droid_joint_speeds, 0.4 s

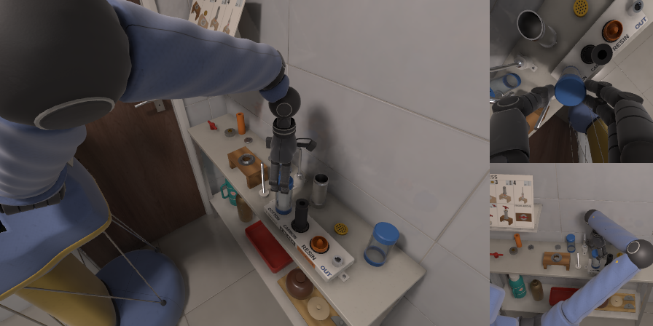R joints -20 130 11 112 -62 28 -79, 632 -549 171, 0 0 -100, -86 -51 0, 49, tips 0 -40 176, 15 32 178, -15 31 178. Torso joints 545. Base. Camera 227 -919 716, 45 62 -65, 76 -65 -9

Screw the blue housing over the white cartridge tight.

[-0.05, -0.09, 0.12, -0.01, -0.13, -0.05, 1.73, 0.78, 0.000, 0.000, 0.000, 0.000, 0.000, 0.000, 0.000, 0.000, 0.000, 0.003, 0.000, 0.000, 0.000]
